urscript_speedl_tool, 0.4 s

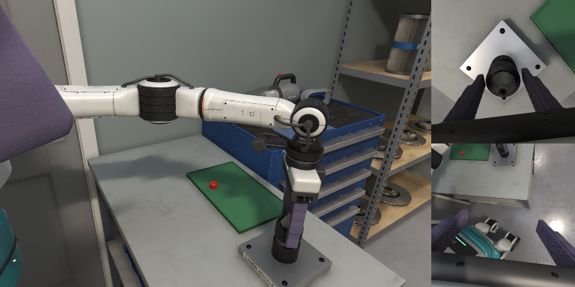R -82 -1 115, 12 90 41, 50 30 -81, 128. L 176 435 490, 0 100 0, 8 0 100, 69. Base. Camera 533, 2 43 90, 100 -4 0

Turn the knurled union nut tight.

speedl(in_tool([0.000, 0.000, 0.000, 0.00, 0.00, 0.00]), a=5) # right
rq_move(0) # right
speedl(in_tool([0.000, 0.000, 0.000, 0.00, 0.00, -0.49]), a=5) # left
rq_move(118) # left
set_base([0.000, 0.000, 0.000])
